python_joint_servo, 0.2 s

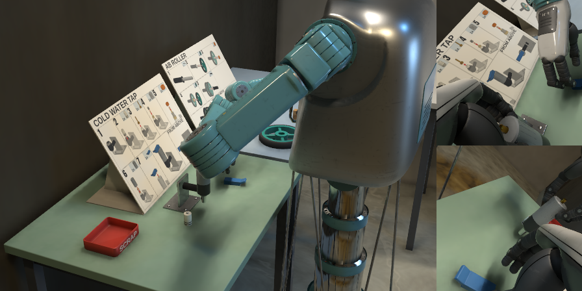R joints 34 22 -58 86 66 -62 -51, 368 -25 63, 0 0 -100, -5 100 0, 37, tips 15 21 124, 21 73 126, 4 72 125. L joints 44 49 -78 124 22 -63 56, 370 133 140, -1 0 -100, -90 43 1, 32, tips 17 -22 125, 22 -69 125, 5 -70 125. Torso joints 479. Base. Camera -300 1354 886, 41 -80 -44, -89 -45 -1
right.servo_j([0.589, 0.378, -1.020, 1.504, 1.148, -1.077, -0.886])
right.gripper.move(0.037)
right.move_thumb(0.015, 0.021, 0.124)
right.move_index(0.021, 0.073, 0.126)
right.move_middle(0.004, 0.072, 0.125)
left.servo_j([0.769, 0.860, -1.363, 2.167, 0.378, -1.093, 0.973])
left.gripper.move(0.032)
left.move_thumb(0.017, -0.022, 0.125)
left.move_index(0.022, -0.069, 0.125)
left.move_middle(0.005, -0.070, 0.125)
torso.move(0.479)
base.move(0.000, 0.000, 0.000)

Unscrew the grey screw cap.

right.servo_j([0.590, 0.376, -1.021, 1.503, 1.146, -1.078, -0.884])
right.move_thumb(0.016, 0.021, 0.124)
right.move_index(0.021, 0.073, 0.125)
left.servo_j([0.663, 0.713, -1.288, 2.180, 0.172, -1.491, 1.347])
left.gripper.move(0.017)
left.move_thumb(0.016, -0.034, 0.122)
left.move_index(0.020, -0.060, 0.123)
left.move_middle(0.004, -0.064, 0.124)
